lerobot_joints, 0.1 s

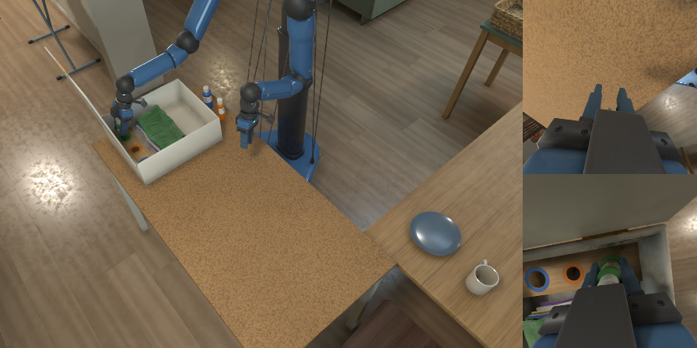R joints -3 34 55 -1 -65 3, 720 -191 94, 40 0 -92, 0 -100 0, 37. L joints 8 -12 132 -5 -105 -74, 384 275 169, 23 12 -97, -87 -41 -26, 30. Torso joints 737. Base. Camera 990 1158 1408, -36 -47 -81, -78 63 -2
{"right_j1.pos": -2.5, "right_j2.pos": 33.9, "right_j3.pos": 55.1, "right_j4.pos": -1.1, "right_j5.pos": -65.3, "right_j6.pos": 2.6, "right_grip.pos": 40, "left_j1.pos": 7.6, "left_j2.pos": -12.1, "left_j3.pos": 132.0, "left_j4.pos": -4.9, "left_j5.pos": -105.4, "left_j6.pos": -74.5, "left_grip.pos": 32, "t1.pos": 737.2, "forward.pos": 0.0, "left.pos": 0.0, "turn_left.pos": 0.0}

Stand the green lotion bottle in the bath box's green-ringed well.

{"right_j1.pos": -2.5, "right_j2.pos": 34.1, "right_j3.pos": 53.1, "right_j4.pos": -1.1, "right_j5.pos": -63.4, "right_j6.pos": 2.6, "right_grip.pos": 36, "left_j1.pos": 7.6, "left_j2.pos": -12.2, "left_j3.pos": 132.0, "left_j4.pos": -4.9, "left_j5.pos": -105.4, "left_j6.pos": -74.5, "left_grip.pos": 32, "t1.pos": 737.2, "forward.pos": 0.0, "left.pos": -0.1, "turn_left.pos": 0.0}
